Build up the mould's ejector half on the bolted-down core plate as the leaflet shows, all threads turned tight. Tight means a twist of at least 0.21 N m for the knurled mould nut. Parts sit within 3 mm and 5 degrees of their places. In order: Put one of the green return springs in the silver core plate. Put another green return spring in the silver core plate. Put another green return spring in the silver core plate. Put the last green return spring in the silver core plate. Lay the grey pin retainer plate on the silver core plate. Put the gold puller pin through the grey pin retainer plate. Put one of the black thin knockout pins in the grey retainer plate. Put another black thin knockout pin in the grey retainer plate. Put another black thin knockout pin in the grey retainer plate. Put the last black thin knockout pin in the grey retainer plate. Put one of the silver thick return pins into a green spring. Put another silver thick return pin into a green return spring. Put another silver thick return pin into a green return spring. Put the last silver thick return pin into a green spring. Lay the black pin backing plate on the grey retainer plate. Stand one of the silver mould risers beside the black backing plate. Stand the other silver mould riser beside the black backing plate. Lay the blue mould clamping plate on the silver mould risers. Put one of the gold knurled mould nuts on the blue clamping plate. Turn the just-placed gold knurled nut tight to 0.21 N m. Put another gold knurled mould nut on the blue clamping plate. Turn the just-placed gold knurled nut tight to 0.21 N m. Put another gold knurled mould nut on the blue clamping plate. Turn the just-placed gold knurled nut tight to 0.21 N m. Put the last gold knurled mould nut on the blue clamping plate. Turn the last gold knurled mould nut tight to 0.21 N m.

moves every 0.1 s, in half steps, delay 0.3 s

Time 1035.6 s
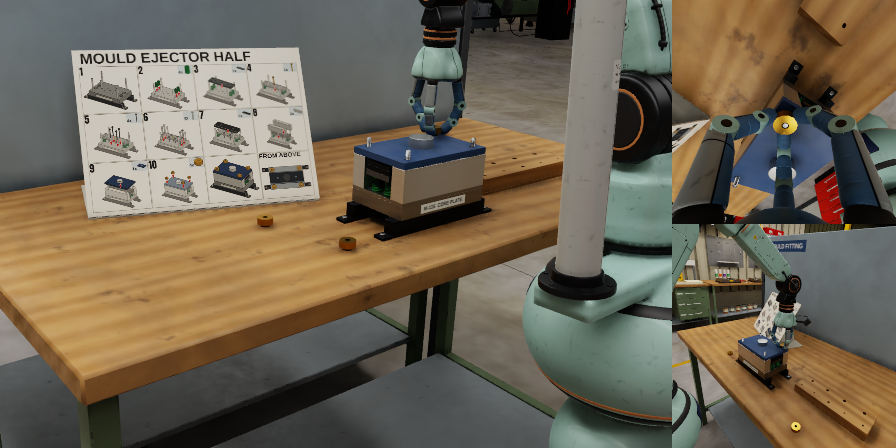C520 R550576607501600498568498427021t500482646i517510646m484509646e585463547

hold
Rt500513494i484492492m514492492
Rt500515493i483491491m516491491
Rt500515492i482491490m517491490
Rt500508497i491495496m509495496
Rt500499500i500500501m500500501
Rt500497500i502501500m498501500
Rt500496500i503502500m496502500
Rt500493499i506504499m493504499
Rt500493500i506504500
Rt500496500i503502500m495503500
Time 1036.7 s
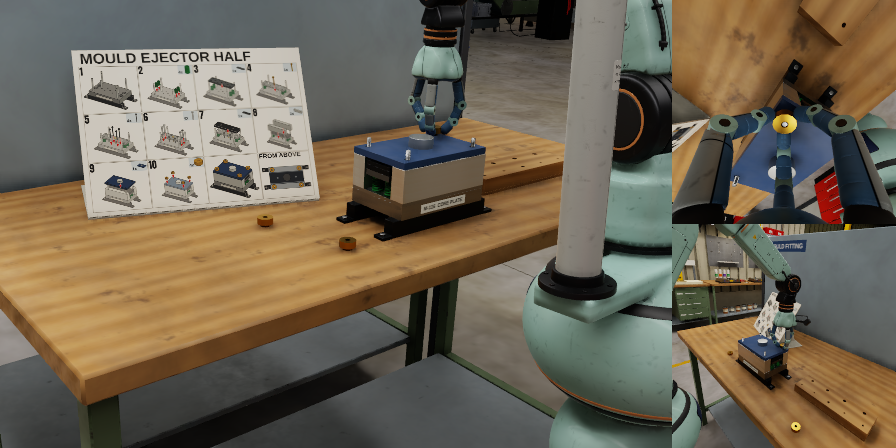C520 R550575607501600498568498427025t500479647i519511647m483509647e585463546

hold
R500500500500474500500
R500500500501428502500
R500500500501396502500
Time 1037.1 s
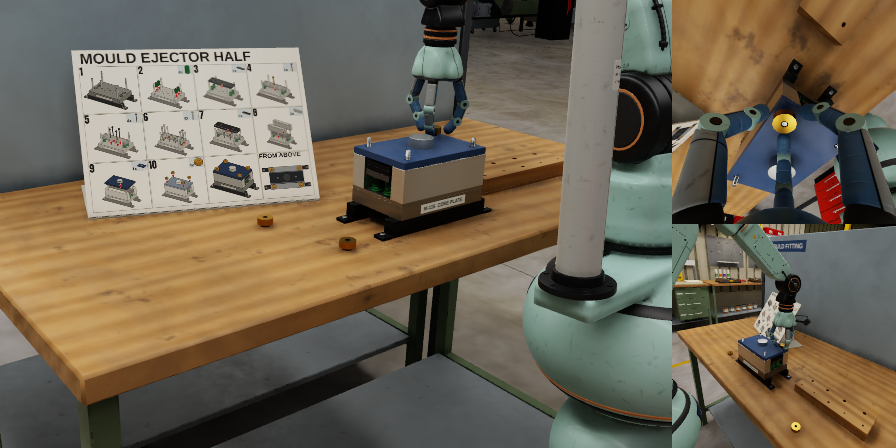C520 R550575607501600498568498427039t500472646i524514647m477513646e585463546

R502500499500386500500
R502500499500384500500
R502500499498384501500
R501500502498384501500
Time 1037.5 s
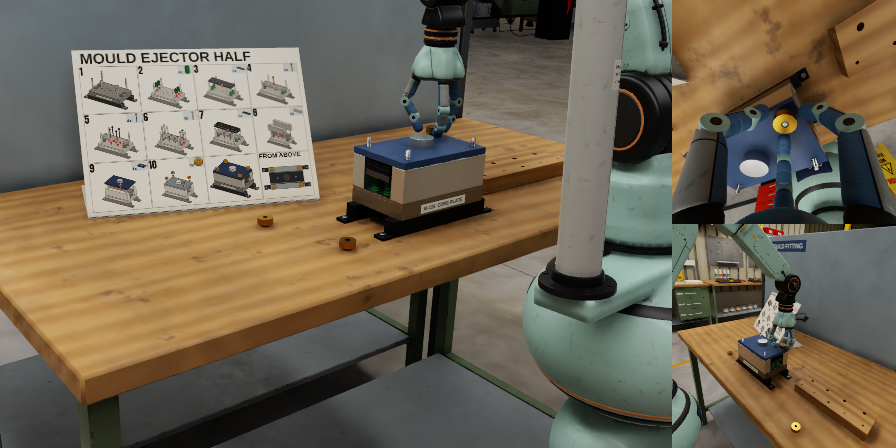C520 R550575607501600499597499475039t500473646i524514646m476513646e585463546

R501500502500384500500
R501500502500386500500
R501500502498386501500
R501500502498386501500
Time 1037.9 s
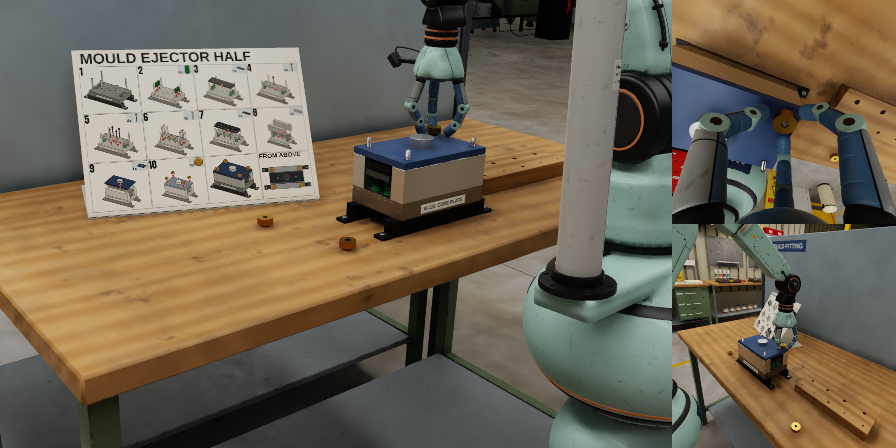C520 R551575607501600499580500560039t500473646i524514646m476513646e585463546

R501500502500384500500
R501500502500384500500
R500500500498386501500
R498500501498388501500
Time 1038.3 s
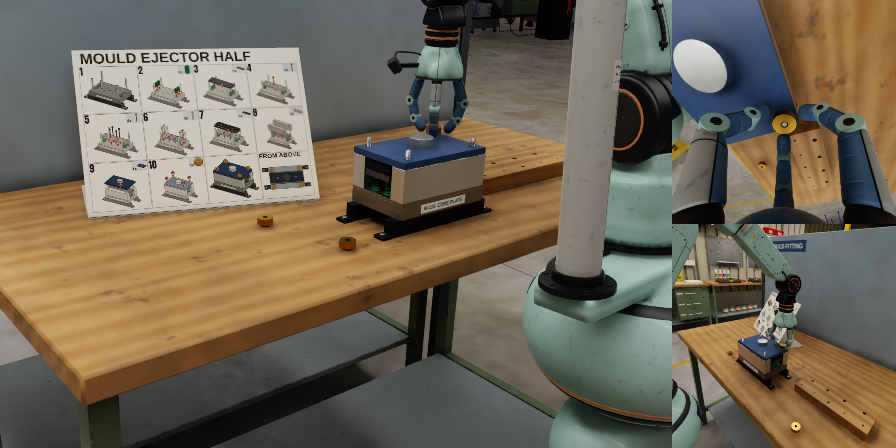C520 R551575607501600499506501600039t500473646i524514646m476513646e585463546

R499500503500384500500
R498500501500384500500
R498500501500382500500
R498500501500384500500
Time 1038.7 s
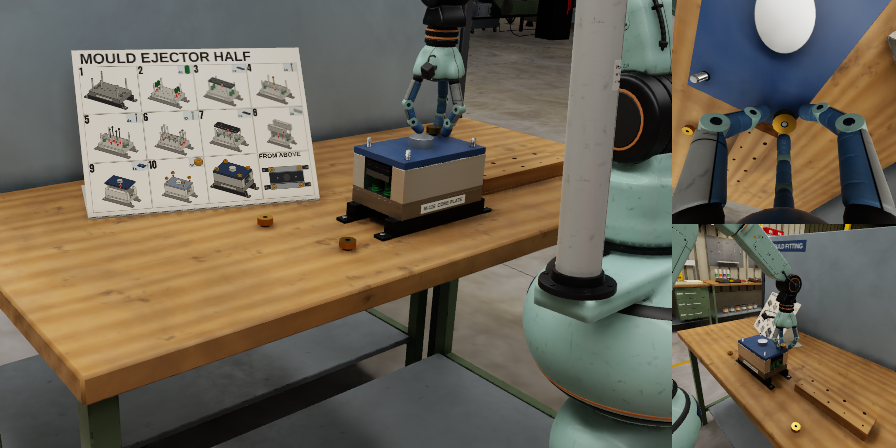C520 R551575607500600499428501569039t500473646i524514646m476513646e585463546

R498500501500384500500
R497500499498384501500
R499500498498384501500
R499500498500386500500
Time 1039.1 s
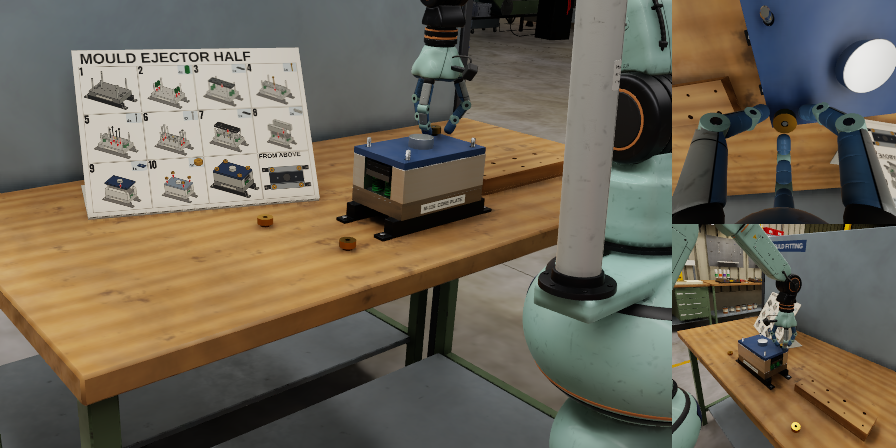C520 R551575608501600499401501488039t500473646i524514646m476513646e585463547

R499500498500384500500
R499500498500382500500
R499500498500384500500
R500500500500410500500
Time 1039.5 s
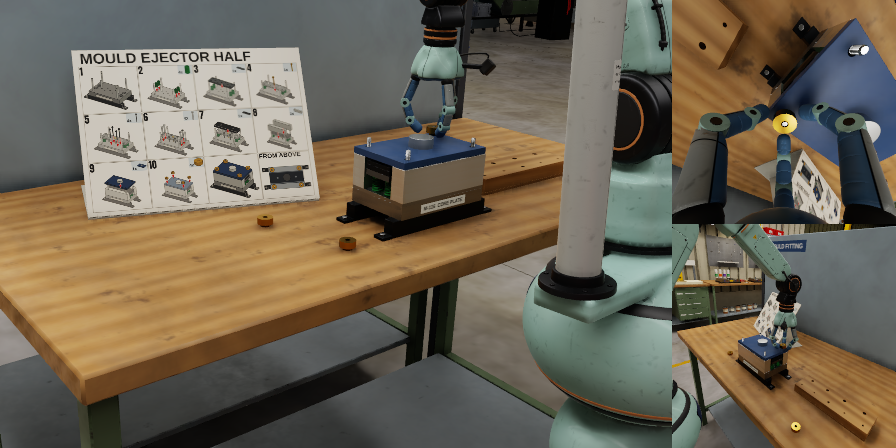C520 R550575607501600499445499416039t500473646i524514646m476513646e585463547

R500500500500458500500
hold
hold
R500500500500500500500t500506500i495497500m504498500
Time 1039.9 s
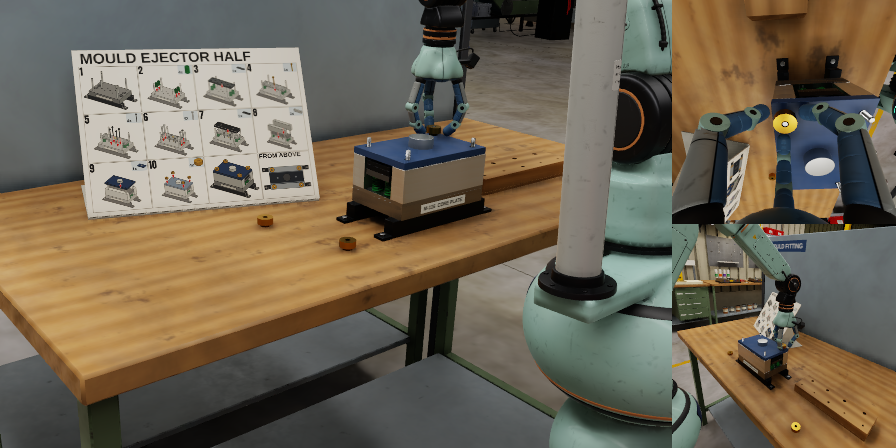C520 R550575607501600499515499401039t500473646i524514646m476513646e585463546

Rt500504499i497498499m503499499
Rt500512495i484491493m515491493
Rt500504500i496497500m503498500
Ri503501501m501500502
Rt500502500i494496498m503499500
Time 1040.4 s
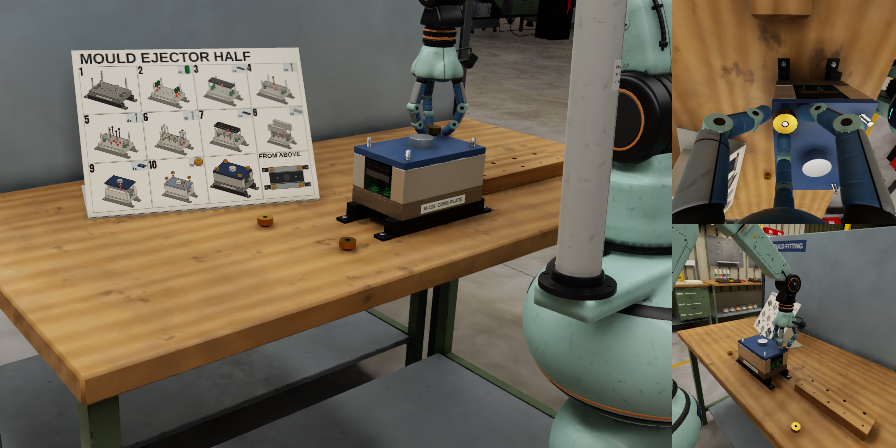C520 R550575607501600499517499401033t500476646i521512646m478512646e585463546

Rt500514493i480488488m518490490
Rt500518489i474485483m523486484
R500500500500508500500t500514493i480488488m517490489
R500498500500542500500t500516491i477487485m520489487
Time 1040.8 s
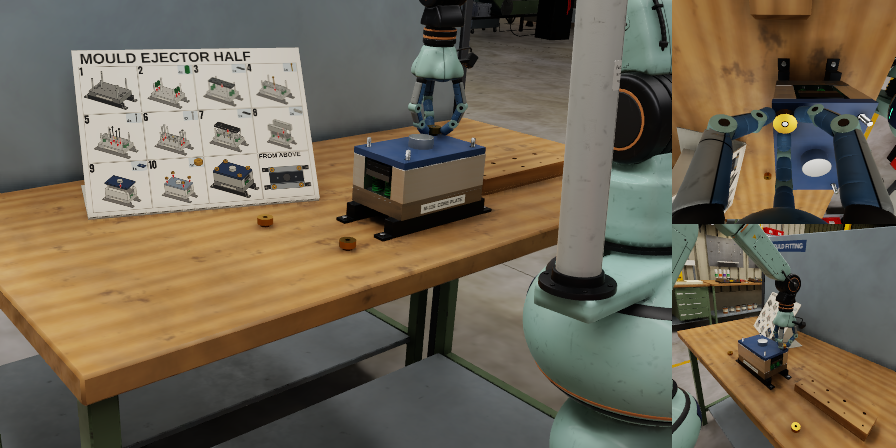C520 R550575607501600499517499401025t500480646i519511646m483510646e585463546

R501498502500580500500
R501498502500598500500t500517490i475486483m521489486
R501498502500602500500t500520489i472484480m525487483
R501498502502600499500t500522486i469482476m528485479
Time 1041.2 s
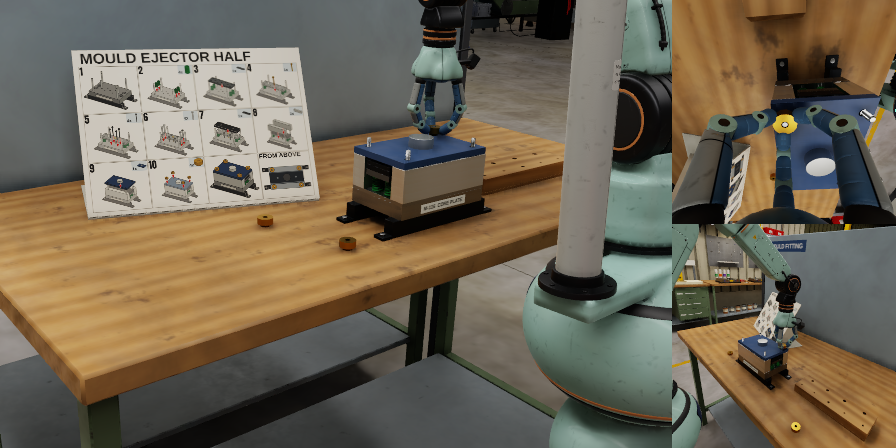C520 R550576607501600499503499400020t500482645i517510645m485508644e585463547

R501498502502600499500t500523486i468481475m529485478
R501498502500602500500
R503498501500602500500
R503498501502604499500
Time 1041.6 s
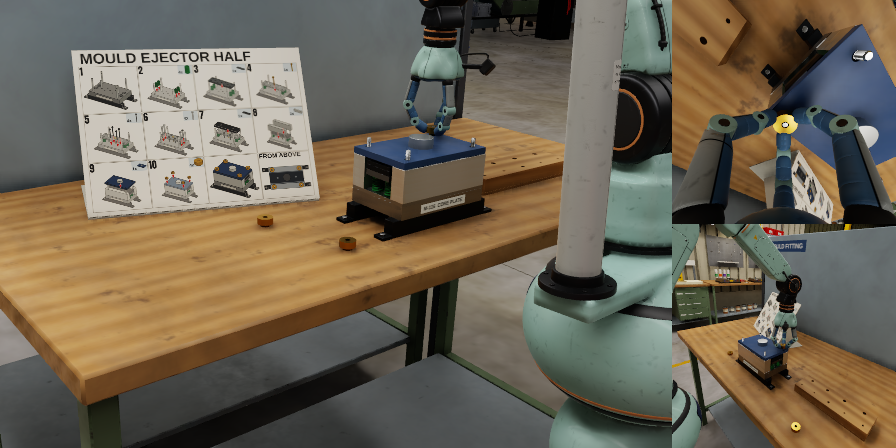C520 R550576608501600499434500425019t500483644i517510645m485508644e585463547

R503498501502598499500
R503498501500578500500
R501498502500556500500
R501498502502548499500
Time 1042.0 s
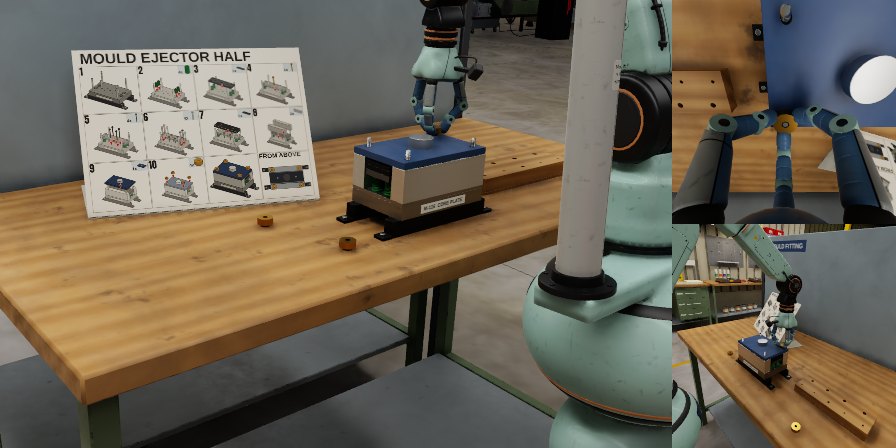C520 R551576608501600499400501493019t500483644i517509645m486508644e585463547

R502498499502544499500
R502498499500536500500i466482474m527485479
R500498500500528500500
R500498500500524500500t500520488i469484477m524486482
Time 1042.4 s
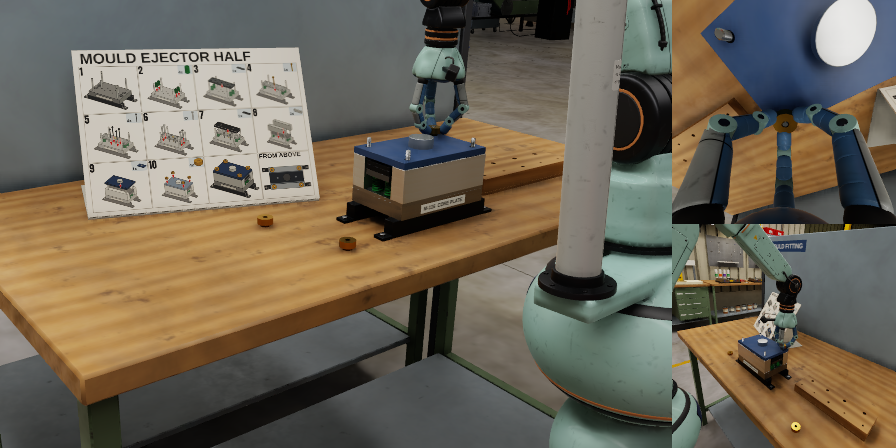C520 R551576608501600498407501537019t500483644i518509645m486508643e585463547

R500498500500524500500t500523486i466482474m527485479
R501498502500524500500t500521488i468483477m525486482
R501498502502524499500t500515492i475487484m518490488
R500498500502524499500t500516491i473487483m519489487
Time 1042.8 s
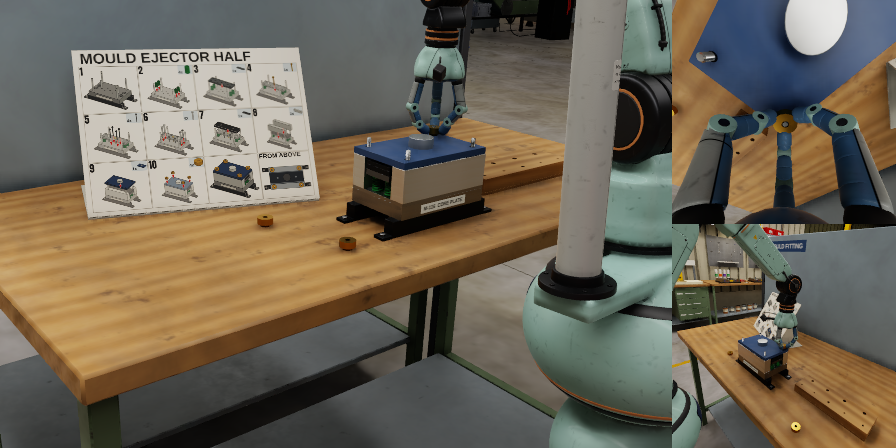C520 R551576608501600498421501562019t500483644i518509645m486508644e585463547

R500498500500524500500t500519489i470485479m522487484
R502498499500524500500t500523487i467484476m526486481
R502498499500524500500t500524486i466483474m527485479
R500498500500526500500
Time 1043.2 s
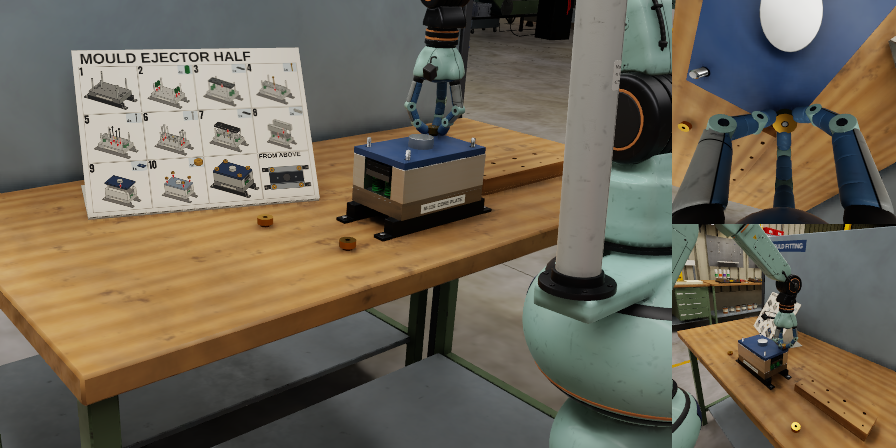C520 R551576608501600499434501575020t500482644i518508645m486508644e585463547

R501498502500526500500
R501498502500524500500
R500498500502524499500
R500498500502524499500
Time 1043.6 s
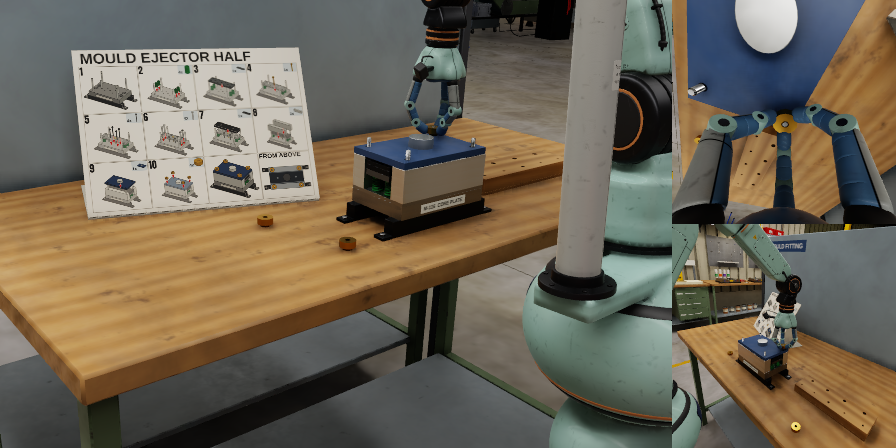C520 R551576607500600499449501586019t500482644i518509645m486508643e585463547

R500498500500524500500
R500498500500526500500
R500498500500526500500
R500498500500524500500
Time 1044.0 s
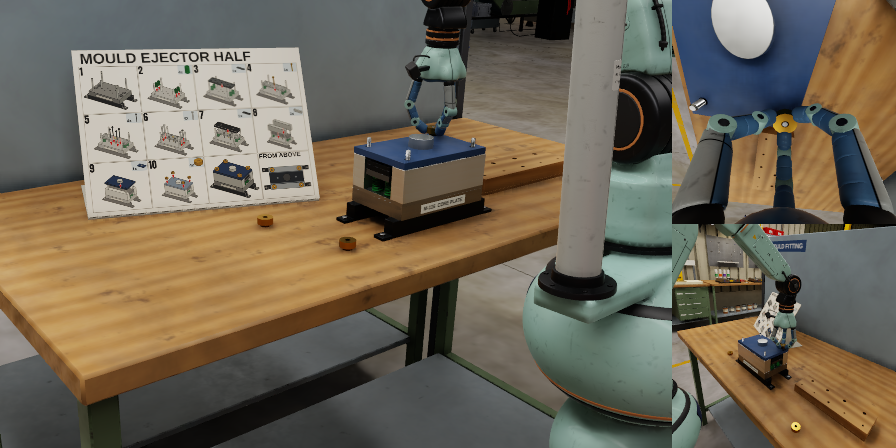C520 R551576607500600499466501594019t500482644i518508645m487508643e585463546

R500498500499524498500t501523486i464485473m525483480
R500498500499526498500
R500498500500526500500
R500498500502526499500
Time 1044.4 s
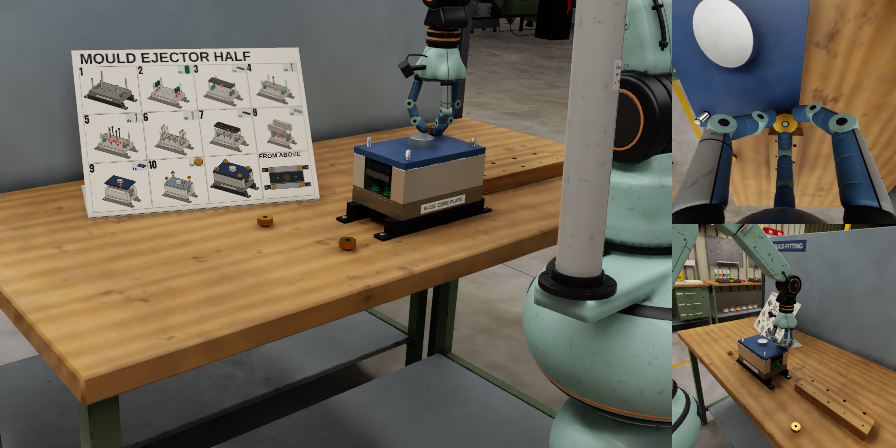C520 R551576607500600499483501599019t500482644i519507645m488509643e585463546

R500498500502524499500
R500498500500524500500t501523486i463486473m523482480
R500498500500526500500
R498498501500526500500
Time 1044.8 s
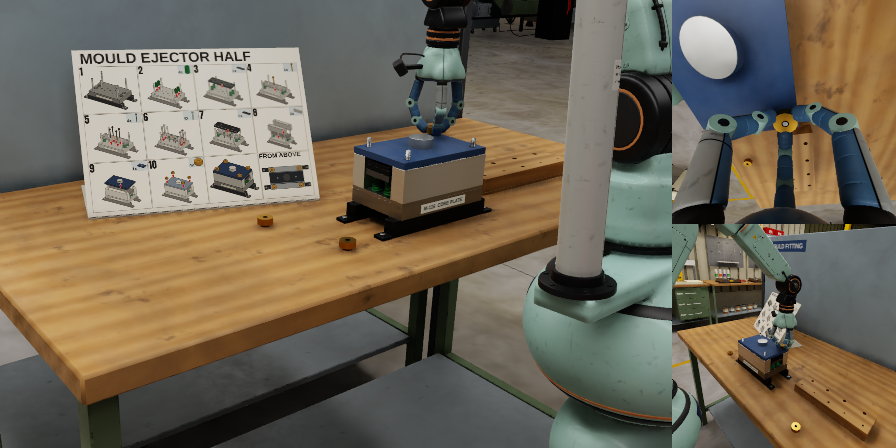C520 R551576607501600499502501600019t500482644i519507645m488509643e585463546

R498498501500526500500t501523486i462487473m523481480
R498498501500526500500
R498498501500526500500
R498498501500526500500t501523486i462488472m522480480
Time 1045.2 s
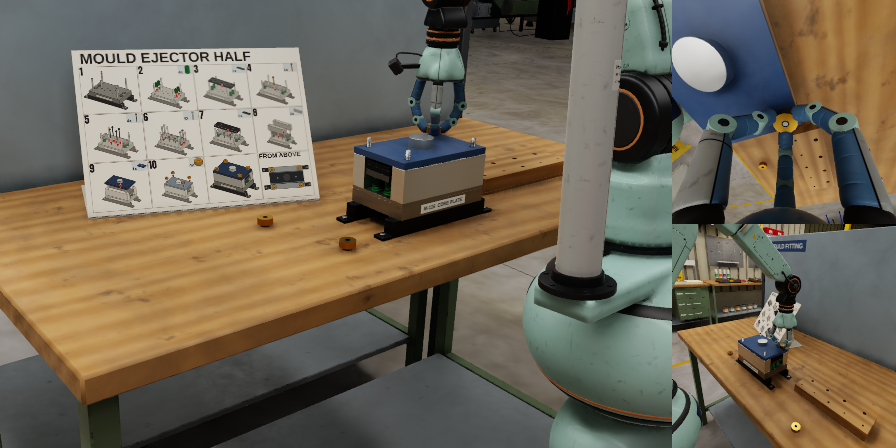C520 R551576607500600499520501598019t500482644i519507645m488509643e585463546

R499498503502526499500t501523486
Rt501524486i461489473
R501498502499506498500t501524486i461490473m522478480
Rt501524486i463492474m523477479
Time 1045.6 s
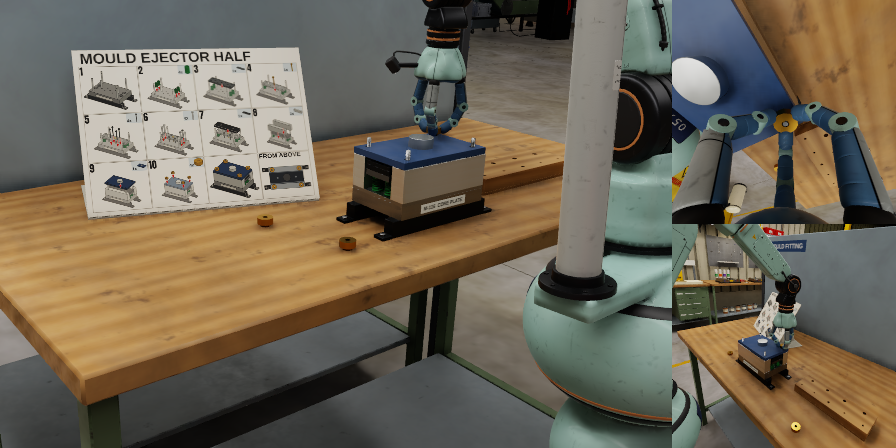C520 R551576607500600499535501594020t500482644i520506645m488509643e585463546

Rt501524486
R504498500500502500500t501524485m524477478
R504498500500510500500t501524485i463493474m524476478
R503498498500518500500t502524485
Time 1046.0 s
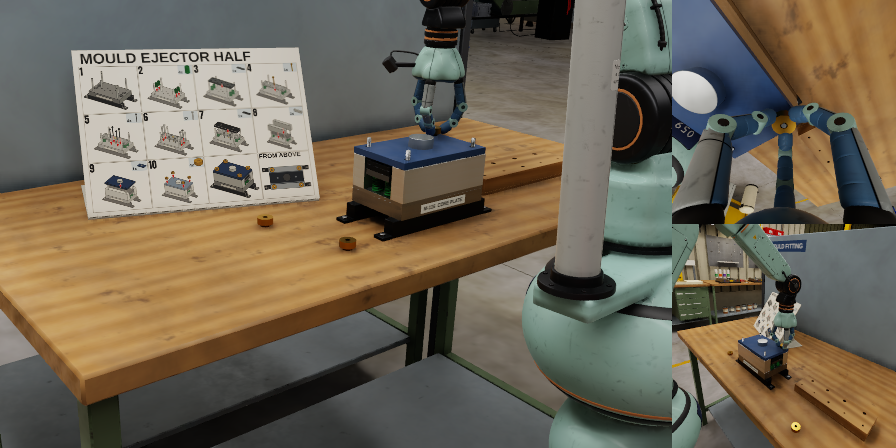C520 R551576607501600499544501590019t500482644i517505644m486510644e585463547

R503498498500520500500t502524486i463494475
R504498500500520500500t502523486m523474478
R504498500500522500500t502523486i462495474
R503498498500522500500t502523486i462496474m522473477
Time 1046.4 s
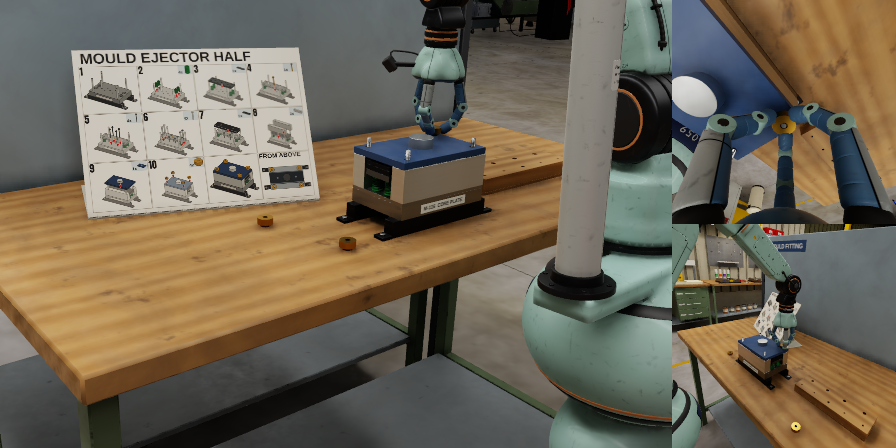C520 R551576607501600499550501587019t500482644i517505644m486511644e585463547

R505498497500522500500t502523486i462498474m521472477
R505496497500522500500t502523486i461499474m521470477
Rt502523486
R505498497500506500500t502523486i461500474m520469477
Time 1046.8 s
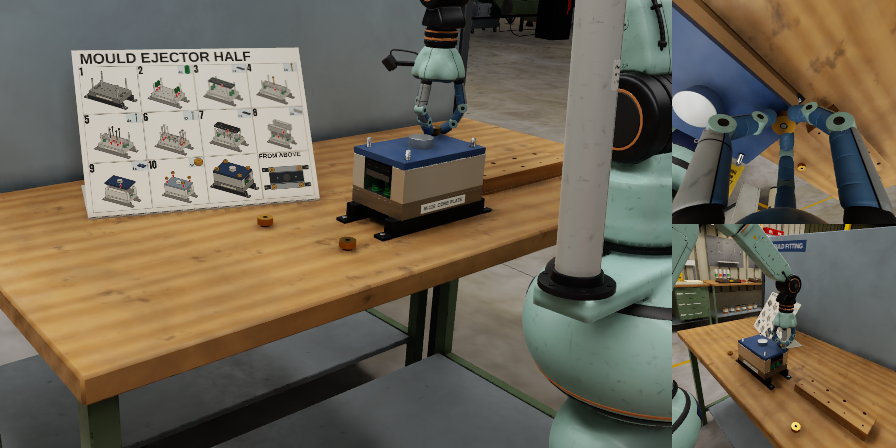C520 R551576607501600499562501579019t500482644i517503644m487512644e585463547

Rt502523486i460500474
Rt502523486i460501474m520468476
Rt501518490i467499480m518475482
Rt500506497i490498495m507492496
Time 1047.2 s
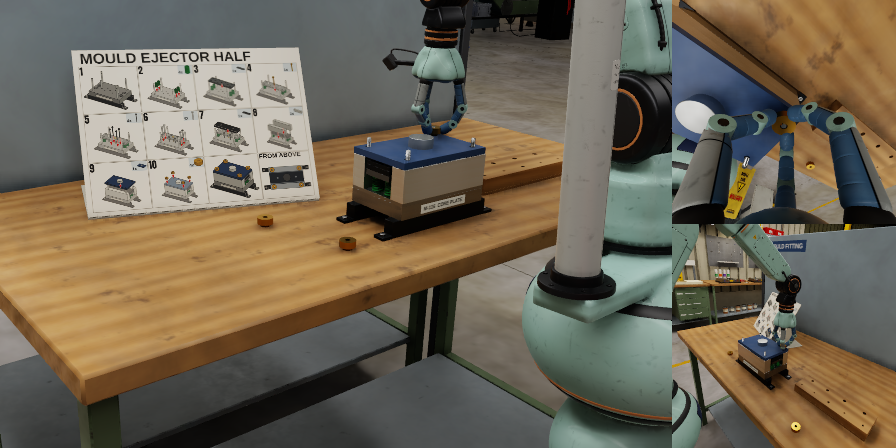C520 R551576607500600499569501573019t500482644i517503644m487512644e585463546

Rt500499500i501500500m499500500
Rt500497500i502502500m497501500
Rt500496500i503504500m495502500
Rt500493501i505507501m491502501
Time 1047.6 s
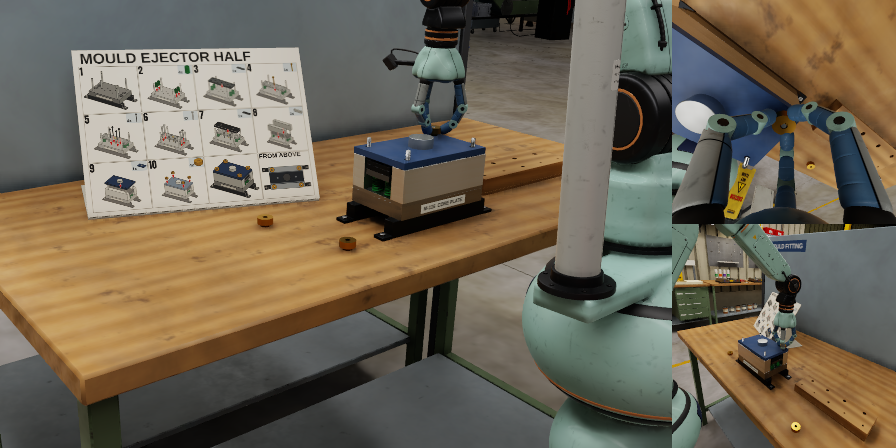C520 R551576607500600499569501572021t500481644i519502644m487512644e585463546

Rt500493502i504511502m492502502
R500500500i503511502m493501502
R500496500i501506501
R500474500
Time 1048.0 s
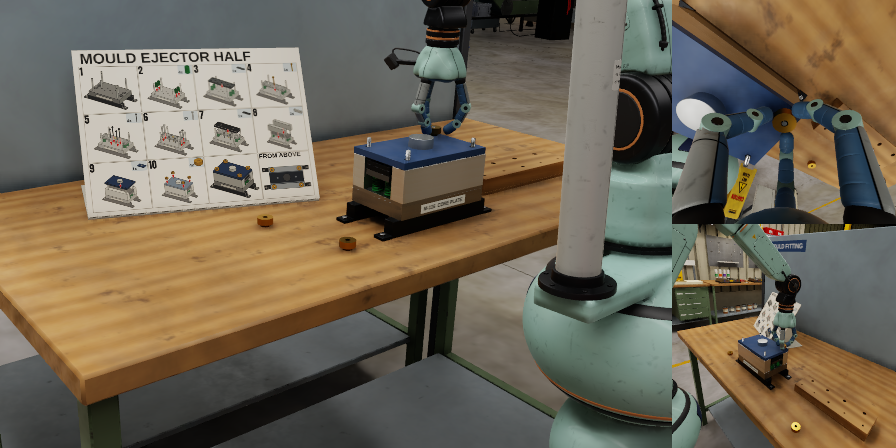C520 R551575607500600499569501572033t500475645i524507645m481514644e585463546

R497450499500496500500t500499500
R482446489500478500500
R463454480500458500500m499500500
R449472474500450500500
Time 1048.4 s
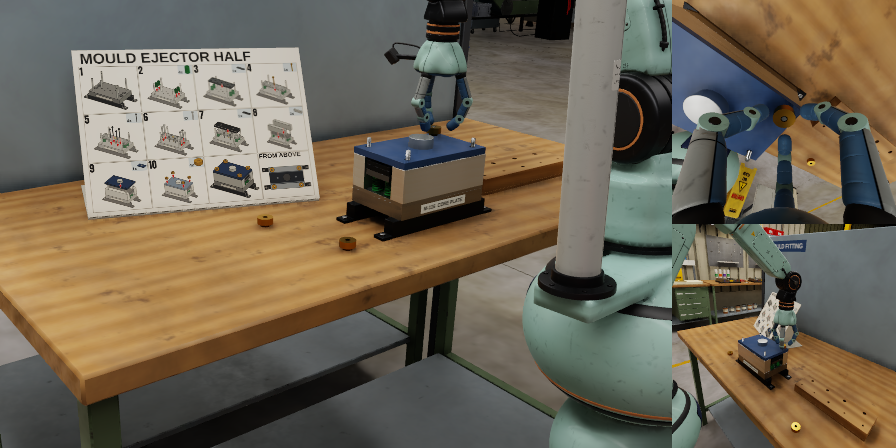C520 R551572607500600499569501572041t500472646i525515646m476515646e586462545

R441486469500450500500
R435496466500448500500
R427500461498442501500
R413502453498432501500
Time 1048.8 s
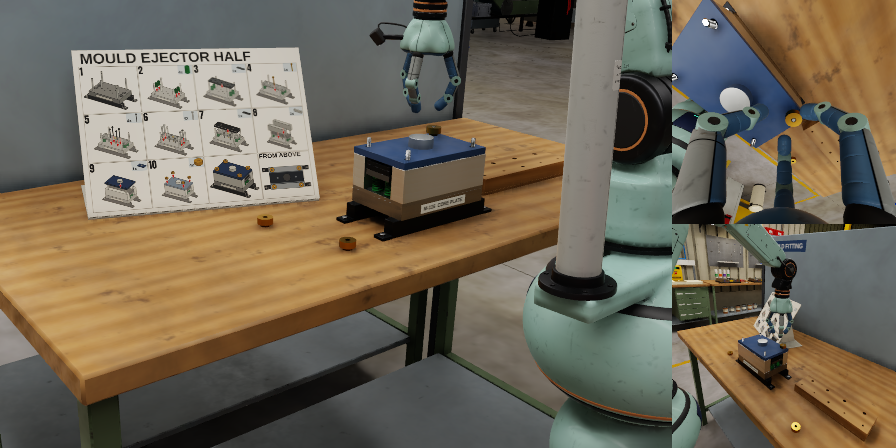C520 R543563602501600499544500590042t500471646i525515646m475515646e586460540

R400502446498420501500
R394502443498414501500
R394506443498414501500
R397512444499416503500
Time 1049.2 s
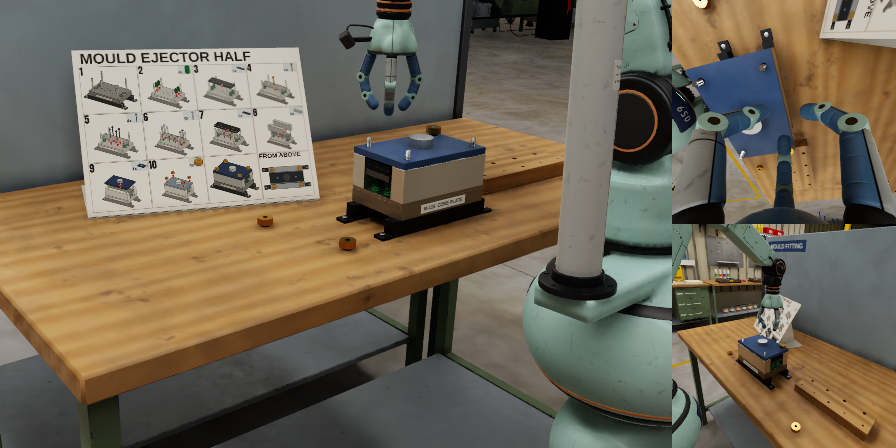C520 R525563593501600499497501600042t500471646i525515646m475515646e580461539

R398518445499416503500
R398532445499414503500
R404546449498416501500
R413566453498414501500
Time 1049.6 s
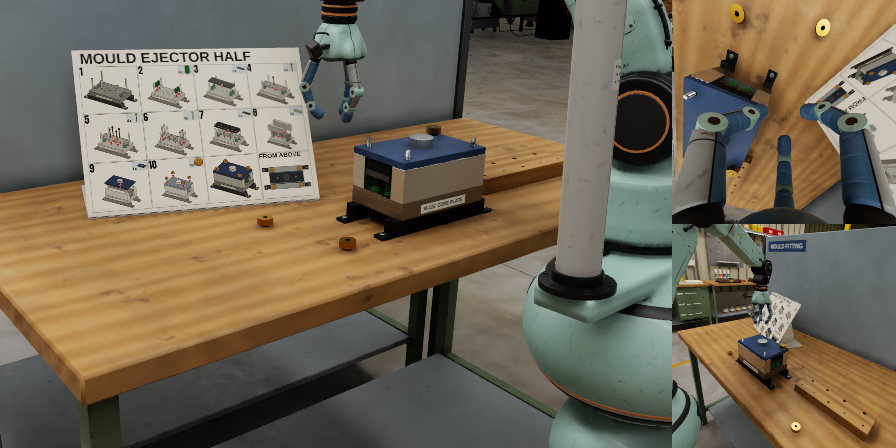C520 R502565580501600499437501577042t500471646i525515646m475515646e569465538

R427584461499414503500
R448598472499416503500
R465604483499420503500
R483590494499438503500
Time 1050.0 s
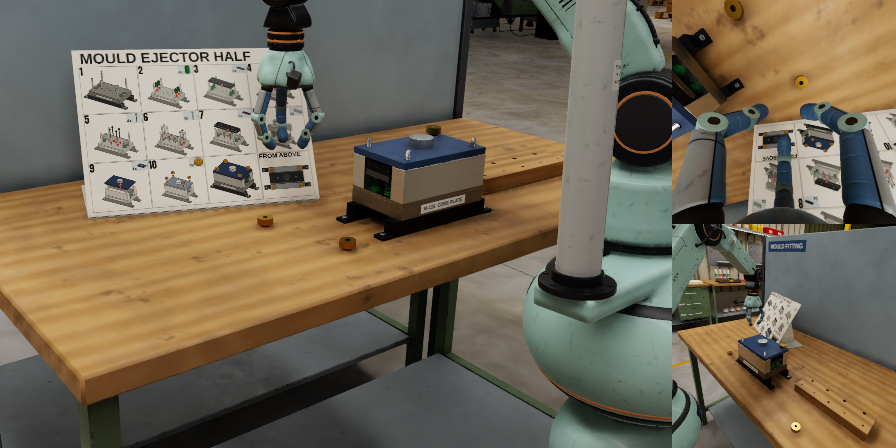C520 R482577569502600499403502523042t500471646i525515646m475515646e554475537

R496572498499458503500
R500540500499480503500
R500512500501494502500
hold
